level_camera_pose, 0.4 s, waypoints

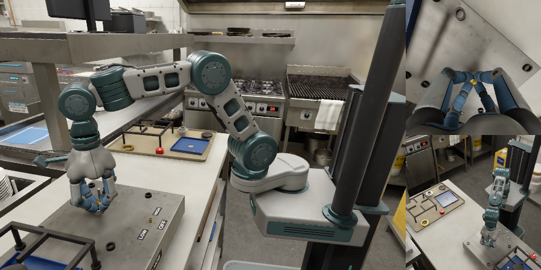R -254 396 490, 1 100 0, 41 0 91, 11, tips 0 -15 156, 15 0 157, 0 15 157, -15 0 157. Base. Camera 1400, 1 39 92, 100 -2 0
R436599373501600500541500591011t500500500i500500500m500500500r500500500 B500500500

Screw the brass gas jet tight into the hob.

R436599373501600500575500567000t500512494i481500489m500480488r521500488
